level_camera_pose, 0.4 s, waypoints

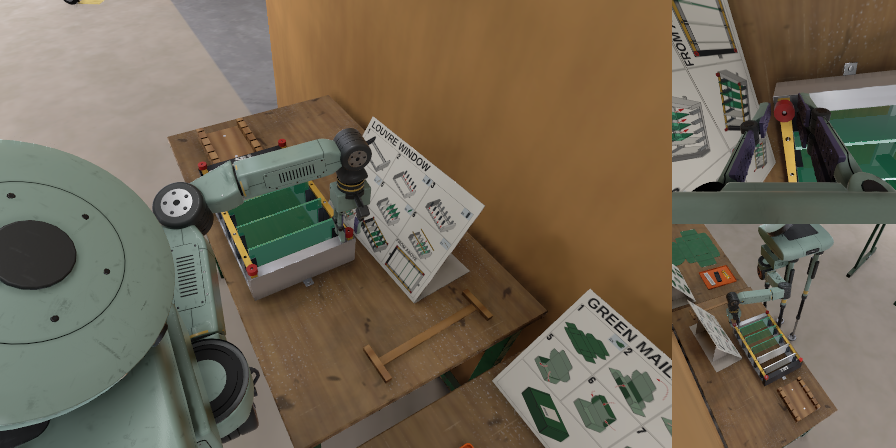R 34 755 703, 0 100 0, -93 0 -37, 34. Base. Camera 871, 0 72 69, 100 0 0
R509689426500600500407500463034 B500500500

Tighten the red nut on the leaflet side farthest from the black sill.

R509689426500600500478500402034
